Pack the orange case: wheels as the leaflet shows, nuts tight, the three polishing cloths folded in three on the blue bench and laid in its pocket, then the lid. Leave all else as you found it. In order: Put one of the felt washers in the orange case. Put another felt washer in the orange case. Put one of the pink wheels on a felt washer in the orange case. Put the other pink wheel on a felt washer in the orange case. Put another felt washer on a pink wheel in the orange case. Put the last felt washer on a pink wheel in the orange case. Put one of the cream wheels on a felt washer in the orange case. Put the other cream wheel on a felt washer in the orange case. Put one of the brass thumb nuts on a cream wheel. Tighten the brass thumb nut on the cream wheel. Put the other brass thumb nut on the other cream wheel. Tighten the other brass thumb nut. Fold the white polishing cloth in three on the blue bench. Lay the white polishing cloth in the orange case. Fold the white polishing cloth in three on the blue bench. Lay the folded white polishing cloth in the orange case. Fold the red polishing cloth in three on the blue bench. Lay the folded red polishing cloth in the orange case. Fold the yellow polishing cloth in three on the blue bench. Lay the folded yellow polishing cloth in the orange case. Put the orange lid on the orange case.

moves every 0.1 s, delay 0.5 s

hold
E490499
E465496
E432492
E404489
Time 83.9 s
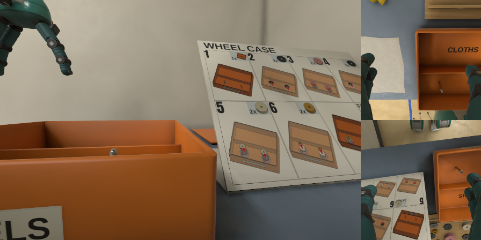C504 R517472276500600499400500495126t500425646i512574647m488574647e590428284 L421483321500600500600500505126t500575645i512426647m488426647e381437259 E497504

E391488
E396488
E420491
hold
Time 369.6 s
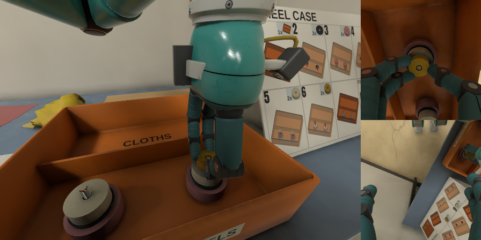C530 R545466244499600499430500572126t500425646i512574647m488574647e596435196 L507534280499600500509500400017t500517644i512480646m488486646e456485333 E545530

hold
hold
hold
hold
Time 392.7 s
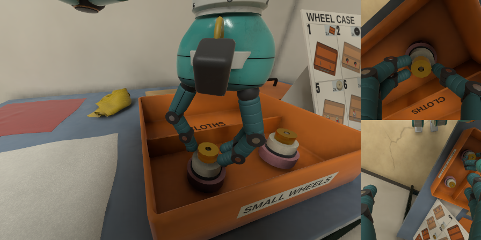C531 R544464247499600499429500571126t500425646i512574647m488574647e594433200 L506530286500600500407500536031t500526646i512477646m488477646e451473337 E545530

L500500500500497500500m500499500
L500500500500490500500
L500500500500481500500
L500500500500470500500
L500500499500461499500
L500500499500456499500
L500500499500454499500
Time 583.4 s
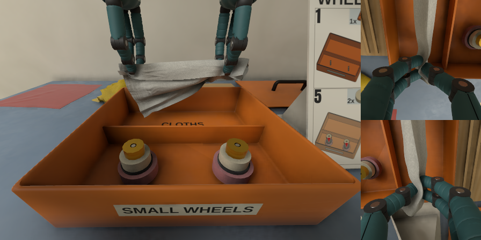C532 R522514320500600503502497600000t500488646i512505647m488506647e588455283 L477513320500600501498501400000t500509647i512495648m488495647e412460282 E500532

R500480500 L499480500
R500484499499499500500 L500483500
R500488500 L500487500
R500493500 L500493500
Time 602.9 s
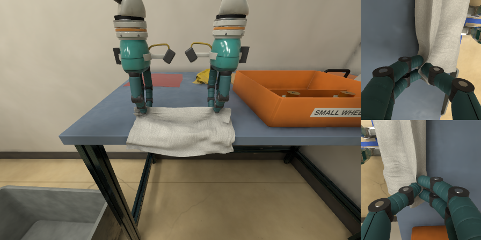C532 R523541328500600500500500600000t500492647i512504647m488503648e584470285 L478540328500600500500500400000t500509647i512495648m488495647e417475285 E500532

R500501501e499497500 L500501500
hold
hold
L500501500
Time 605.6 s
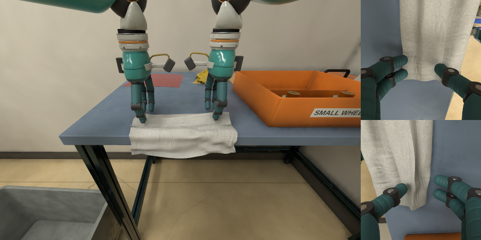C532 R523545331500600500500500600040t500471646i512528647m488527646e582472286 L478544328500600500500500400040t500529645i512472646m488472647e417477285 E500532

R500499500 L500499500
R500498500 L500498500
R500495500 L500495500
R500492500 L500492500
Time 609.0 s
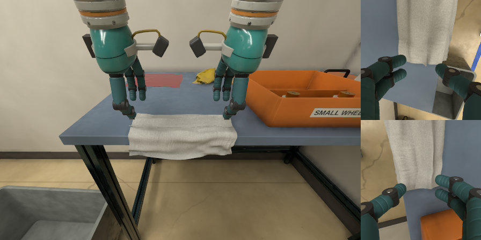C532 R525534316500596529500471596042t500470646i512528647m488529647e596464280 L476533316500596529500529404042t500530646i512471646m488471647e404470279 E500532

R500503492508500499500 L500503492507500500500
R499503491508500500500 L500503492507500500500
R500503492507500500500 L500503492508500500500
R501503492507500500500e498503501 L500503492508500500500
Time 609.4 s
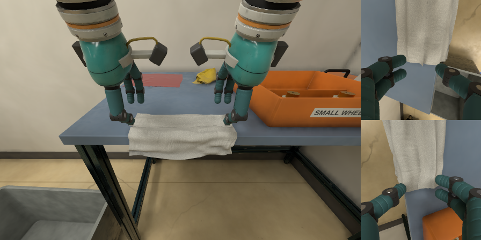C532 R525535313500592539500461592042t500470646i512528647m488529647e597464280 L475535313500592539500539408042t500530646i512471646m488471647e402471279 E500532

R501503492508500500500 L499503491507500500500
R500503492508500500500 L499503492508500500500
R500504492508500500500 L500504492508500501500
R500504492508500500500 L501504492508500500500
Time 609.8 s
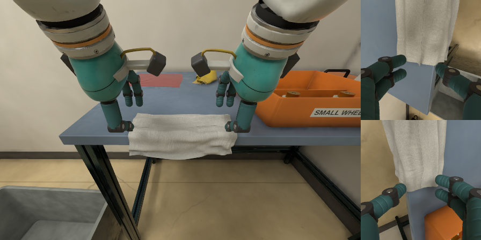C532 R525536309500587549500451587042t500470646i512528647m488529647e598467280 L475535310500587549500549413042t500530646i512471646m488471647e401473278 E500532

R500504493508500500500 L500504492507500500500
R500505493507501499500 L499504493507499500500
R500506493507500500500 L500506494508499500500
R500507494508500500500 L501507494508500500500
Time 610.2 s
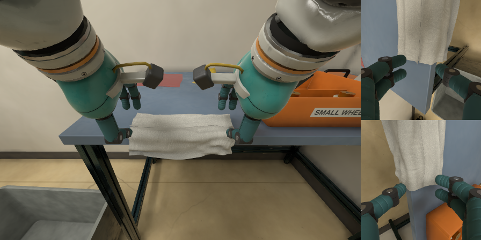C532 R525537306500581559500441581042t500470646i512528647m488529647e597469280 L475537306500581559500559419042t500530646i512471646m488471647e401476278 E500532

R500507495508500500500 L501506495508500500500e509503504
R500506496508500500500 L502507494507500500500e516491509
R500507495508500500500 L506508493507501499500e534470519
R500508495508500500500 L504508494507501500500e551452524
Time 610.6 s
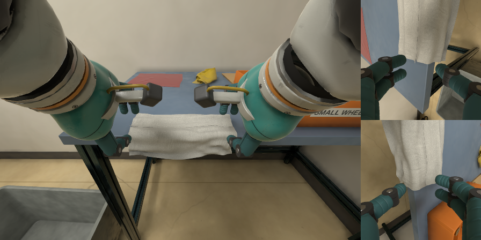C532 R525539303500573568500432573042t500470646i512528647m488529647e595474281 L475538303500573568500568427042t500530646i512471646m488471647e403480278 E500532

R501508495507500499500 L500507495507500500500e557456519
R501506495507500499500 L498506496508499500500e555470511
R500507495508500500500 L498507496507499500500e548487506
R500507495507500500500 L499506496507500500500e538497503
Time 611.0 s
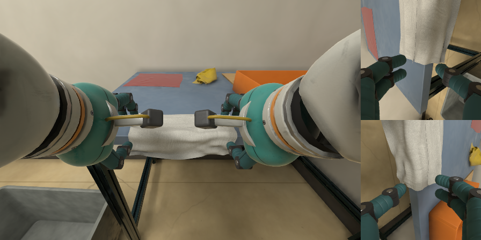C532 R525541301500565576500424565042t500470646i512528647m488529647e592480281 L475541301500565576500576435042t500530646i512471646m488471647e408482280 E500532

R500507496506500500500 L500507495506500500500e531506501
R500505497507500500500 L501505496506499500500e525508500
R500506497506500500500 L500506496505499500500e521510499
R500506498505500500500 L500507497505500500500e518510499
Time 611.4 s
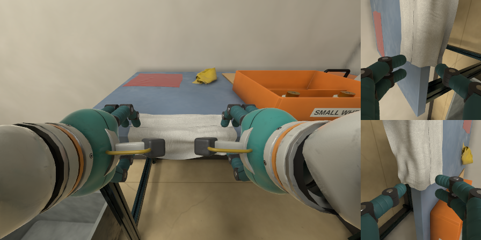C532 R525544299500556583500417556042t500470646i512529647m488529647e588487281 L475544299501555583500583445042t500530646i512471646m488471647e431465288 E500532

R499506499505500500500 L500507499505500500500e515510498
R499506500504500500500 L500507500504500500500e513510498
R500506501504500500500 L500506501503500500500e511508499
R500507502503500500500 L500506501503500500500e509508499
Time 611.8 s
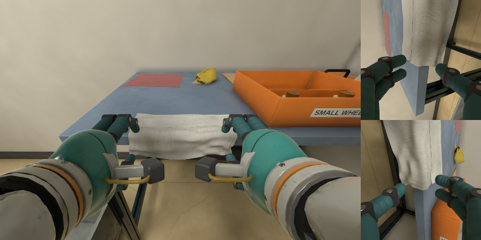C532 R525547297500546589500411546042t500470646i512529647m488529647e585492281 L475546297500546589500589454042t500530646i512471646m488471647e445466289 E500532

R500506502503500500500 L500505502503500500500e507507498
R500504502503500500500 L500505502502500500500e506505498
R500504501 L500505501502500500500e508504498
R500504501501500500500 L500504501e509502498
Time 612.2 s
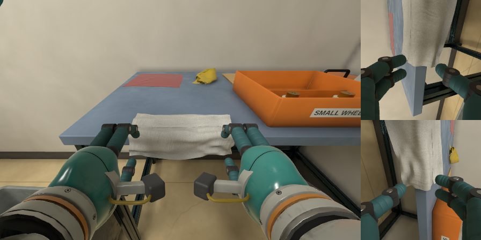C532 R525549297500540592500408540042t500470646i512529647m488529647e583496280 L475549297500540592500592460042t500530646i512471646m488471647e452470288 E500532

hold
R500501500
hold
hold
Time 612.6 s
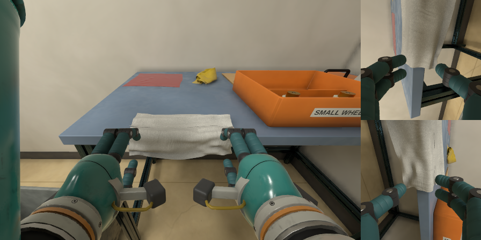C532 R525552298500535594500406535042t500470646i512529647m488529647e582499280 L475551298501535593500593465042t500530646i512471646m488471647e457474287 E500532

R500498501499500500500 L501498500499500500500
R500496501498500500500 L501496501498500500500e506489500
R500494502497500500500 L501494502497500500500e508482499
R501492503495500500500 L501492502495500501500e504478499
R501489504494500500500 L500489504494500501500e498475500
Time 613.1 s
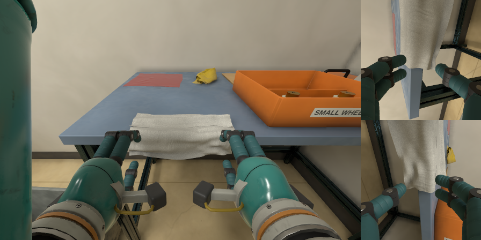C532 R525553298500534594500406534042t500470646i512529647m488529647e582499279 L475552298500535594500594465042t500530646i512471646m488471647e458474287 E500532

R501489503493500500500 L500489504493500500500
R501486504493500500500e507481504 L501486505493500500500
R500483505492500500500e508477504 L501484505492500500500
R501483506490501500500e511476502 L501483506490500500500e477464497
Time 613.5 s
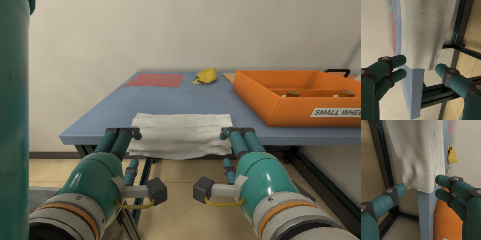C532 R525551298500537593500407537042t500470646i512529647m488529647e583497280 L475551298500537593500593463042t500530646i512471646m488471647e460469287 E500532

R501484506489500500500e513475500 L501483507489500500500e473463495
R500487508489500500500 L501487508489501500500
R501493509488500500500 L500493509489501501500
R501496510488500500500 L500496511488500501500
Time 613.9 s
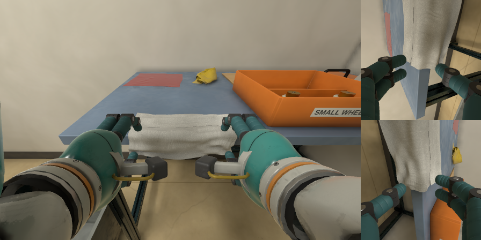C532 R525545300500547588500412547042t500470646i512529647m488529647e587487282 L475545300500547588500588453042t500530646i512471646m488471647e456453287 E500532

R500496510488500500500 L500497511488500500500
R500497510488500500500 L500497510488500500500e477484493
R500498510488500500500 L499497510488500500500e473490494
R500497510489500500500 L499498510488500500500e475493495
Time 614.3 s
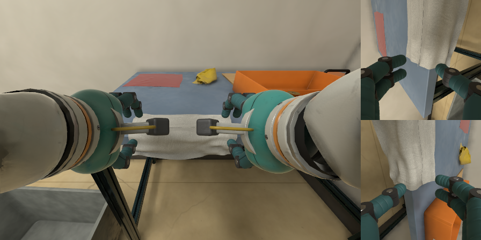C532 R526540303500561579500421561042t500470646i512529647m488529647e593478281 L476539303500561579499579439042t500530646i512471646m488471647e446439284 E500532

R500497510489500500500e504485499 L499498511489500500500e483492494
R500498510488500501500e503485499 L500498511489500500500e486493495
R500497510488500501500 L500497510488500500500e487495495
R500498510488500500500 L499498510488500501500e491496496
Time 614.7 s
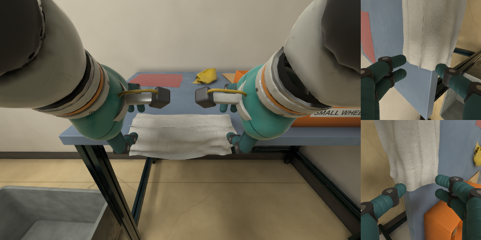C532 R526539307501575566500434575042t500470646i512529647m488529647e596471280 L476538307499575567499567425042t500530646i512471646m488471647e436432281 E500532

R500497510488500500500 L499497510488501501500e493497497
R500499510488500500500 L499499510488500500500e492502499
R500500510488500500500 L499501509488500500500e494505501
R500500509489500500500 L500501509488500500500
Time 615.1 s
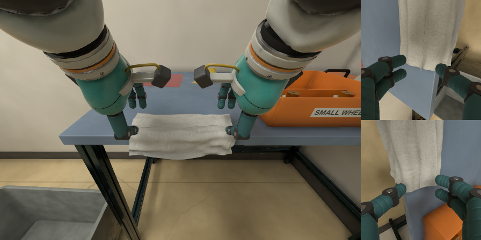C532 R526538311501584554500446584042t500470646i512529647m488529647e597466280 L476537311500584555500555416042t500530646i512471646m488471647e431429279 E500532

R500504507489500500500 L500504508488500500500
R500504508489500501500 L499505507488500500500
R500504508489499501500 L499504507489501500500
R500504507490500500500 L499504507490501501500
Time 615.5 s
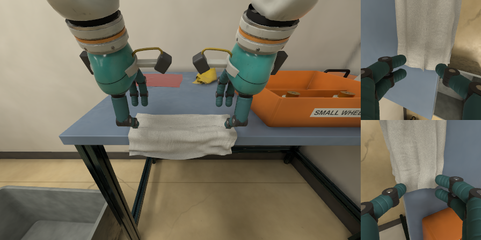C532 R526538315501592538500462592042t500470646i512529647m488529647e597463280 L476537315500592538500538408042t500530646i512471646m488471647e427429278 E500532

R500504506490500500500 L500504506491500500500
R500505505492500500500 L500505504492500500500
R500505504494500500500 L500506503493500500500
R500507503496500500500 L501507502495500500500
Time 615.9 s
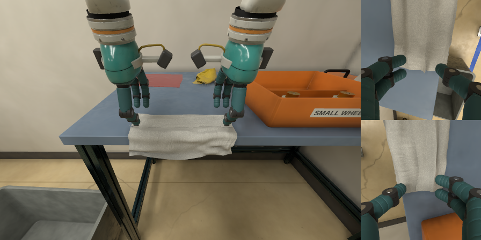C532 R526539318500598522501478598042t500470646i512529647m488529647e594463281 L476538318500598522500522402042t500530646i512471646m488471647e425433280 E500532

R500508502498500500500 L500508502
R500508500 L500508501
R500507500 L500506500
L500504500
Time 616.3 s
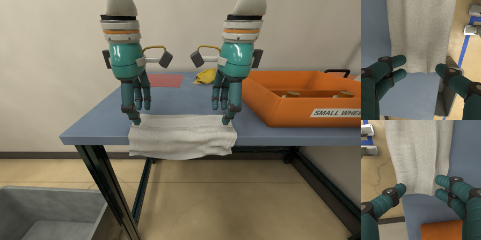C532 R526541321500600506500494600042t500470646i512529647m488529647e590466283 L476540321500600507499507400042t500530646i512471646m488471647e425441283 E500532

R500501500
hold
hold
hold
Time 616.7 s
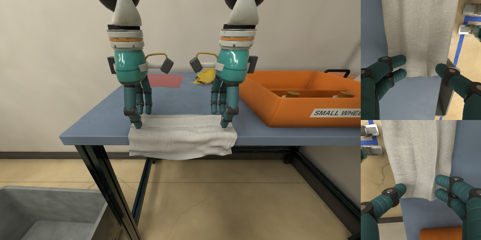C532 R526544321500600503500497600042t500470646i512529647m488529647e589468283 L476543321500600503499503400042t500530646i512471646m488471647e426443284 E500532

hold
R500501500 L500501500
R500502500
R500502500 L500502500
R500501500 L500502500
R500501500 L500502500
R500502500
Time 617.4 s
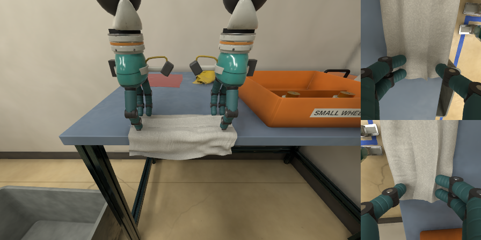C532 R526545321500600503500497600042t500470646i512529647m488529647e589468283 L476544322500600504499504400042t500530646i512471646m488471647e426444284 E500532

L499502500
R500502501
L500502500
R500501500
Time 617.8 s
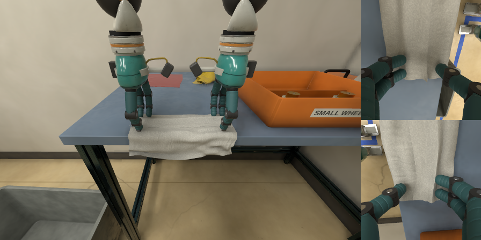C532 R526546321500600503500497600042t500470646i512529647m488529647e589469283 L476545322500600504499504400042t500530646i512471646m488471647e426444284 E500532

L500501500
R500501500 L500501501
R500502500
R500502501 L500501500
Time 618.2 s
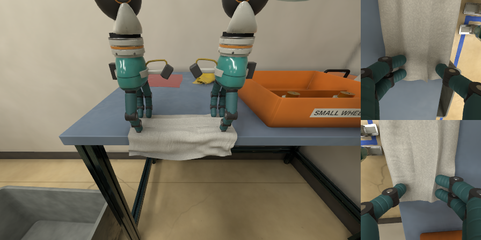C532 R526546322500600503500497600042t500470646i512529647m488529647e589469283 L476546322500600504499504400042t500530646i512471646m488471647e426445284 E500532

R500502502 L500501501
R500502503 L500502503
R500502505 L500502505
R500501506 L500501506
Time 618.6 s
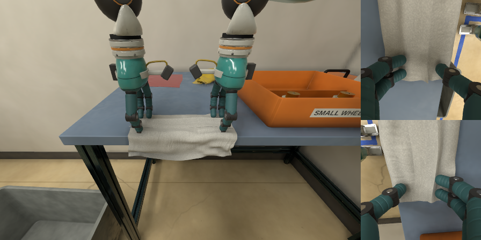C532 R526547322500600503500497600042t500470646i512529647m488529647e589470283 L476546322500600504499504400042t500530646i512471646m488471647e426445284 E500532

R500501506 L500502507
R500501507 L500502507
R500501507 L500501507
R500501508 L500501508t500499500
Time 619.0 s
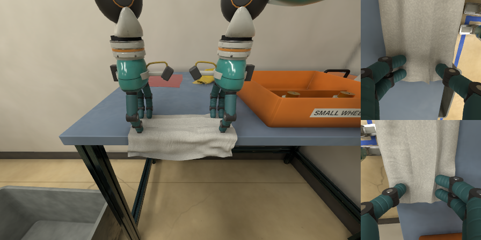C532 R526548323500600503500497600042t500470646i512529647m488529647e588470284 L476547323500600504499504400042t500530646i512471646m488471647e427446285 E500532

R500501508 L500501508
R501501508 L500501507
R500501507t500501500 L500501507
R500501505 L500501506
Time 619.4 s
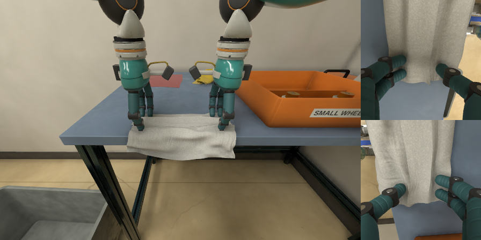C532 R526548325500600503500497600042t500470646i512529647m488529647e587471284 L476547325500600503499503400042t500531645i512471646m488471647e427447285 E500532

R500501504 L500501504
L500501502t500499500
hold
hold
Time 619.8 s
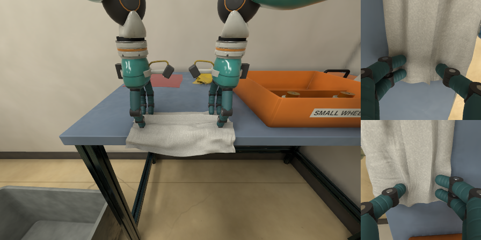C532 R526548329500600503500497600042t500469646i512529647m488529647e585471285 L476547329500600503499503400042t500530645i512471646m488471647e428449286 E500532

hold
L499501501
hold
hold
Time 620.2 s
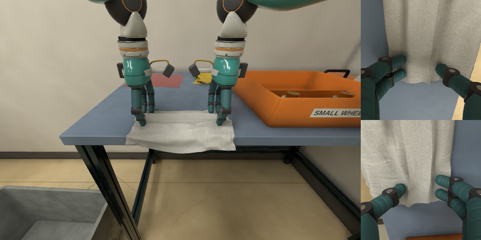C532 R526548330500600503500497600042t500470646i512529647m488529647e584471285 L476547330500600503499503400042t500530645i512471646m488471647e428450286 E500532

L500501500
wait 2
R500499500t500493500i500508500m500507500 L500498500t500508500i500493500m500493500
R500495500t500489499i500510500m500509500 L500495500t500512500i500491500m500491500
R500491499501500500500 L500491499501500500500t500510500
R500489498502500500500t500495500 L500489498502499500500t500504500
R501489496503500500500t500500501 L500490497503499500500
R501491494504500500500 L499492495505500500500
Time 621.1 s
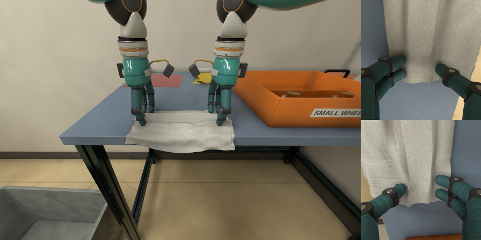C532 R526548330500600503500497600042t500470646i512529647m488529647e584471285 L476547330500600503499503400042t500530645i512471646m488471647e428450286 E500532

R500493493506500500500t500501500 L499493493507500500500
R500495490508500500500 L500494491508500500500
R500495488510500500500 L501495488509500500500
R500495487510500500500 L500495487510500500500
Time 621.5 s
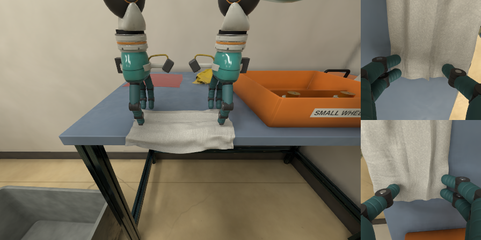C532 R526544330500600505500495600060t500460645i512538647m488537647e586469285 L476544330500600505500505400060t500540645i512463646m488463647e427447285 E500532

R500495487510500500500 L500495487511500500500
R500495487511501500500 L500495487511500500500e506480493
R500496487511500500500 L501496487510500500500
R500497488510500499500 L501497487510500500500
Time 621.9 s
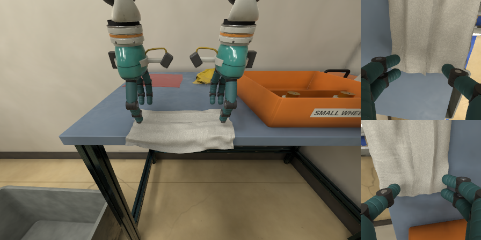C532 R526541326500599516500484599060t500461645i512538647m488537647e592466282 L476540326500599516500516401060t500540645i512462646m488462647e425438282 E500532

R500500488510500499500 L500499488511500500500
R500502488511500500500e502501499 L500501489511500500500
R500503489511500500500 L500503489511500499500
R500503489511500500500 L501503489511500499500
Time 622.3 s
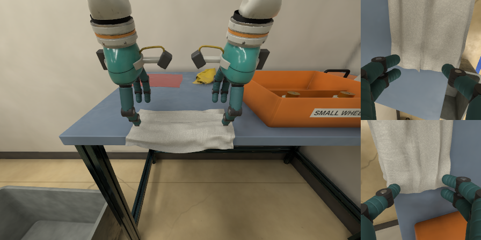C532 R526538320500595532501468595060t500461645i512538647m488537647e596464280 L476538321500595532500532405060t500540645i512462646m488462647e427430279 E500532

R500504488510500500500 L501503489511500500500
R500504488510500499500 L501503488511500500500
R500503488511500499500 L500503488510500499500
R500504488511500500500 L500503488510500499500
